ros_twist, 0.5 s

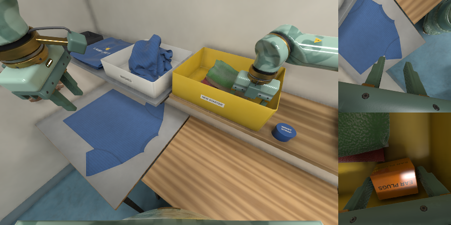R 432 -261 484, 0 0 -100, -56 -83 0, 83. L 340 234 607, 21 1 -98, -98 0 -21, 36. Base. Head 0 48. Camera 98 0 826, 67 0 -74, 0 -100 0

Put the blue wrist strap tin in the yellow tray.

right_twist: {linear: {x: -0.002, y: 0.000, z: 0.070}, angular: {x: 0.00, y: -0.01, z: -0.02}}
right_gripper: {position: 0.083}
left_twist: {linear: {x: 0.000, y: 0.000, z: 0.000}, angular: {x: 0.00, y: 0.00, z: 0.00}}
left_gripper: {position: 0.036}
cmd_vel: {linear: {x: 0.000, y: 0.000}, angular: {z: 0.000}}
head: {pan: 0.00, tilt: 0.00}
